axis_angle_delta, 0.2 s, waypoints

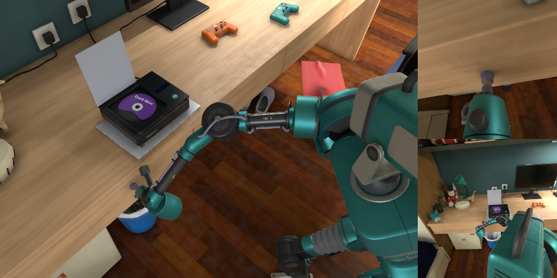R 629 -242 76, 63 -65 -42, -71 -70 0, 40. Camera 438 323 1026, -5 -61 -79, -100 6 2

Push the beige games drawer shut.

position: 0.2 -0.2 0.0; rotation: 0.14 -0.97 -0.19 0.5
